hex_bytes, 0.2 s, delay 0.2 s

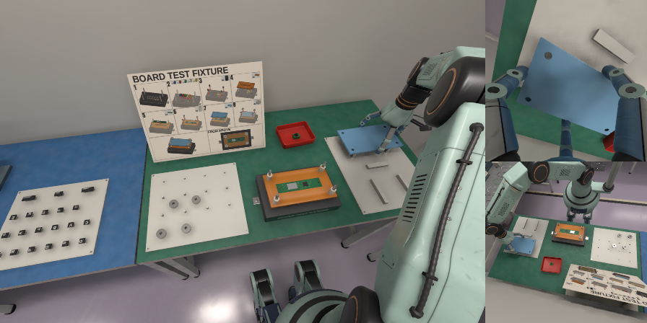R 505 590 512, 0 100 -1, -98 0 -17, 124, tips 0 -70 146, 60 35 149, -61 35 148. Base. Head -10 56. Camera 643, 0 83 56, 100 0 0

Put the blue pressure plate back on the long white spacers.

8648D85F68008008003C3800800800800800800800800800800800800800800
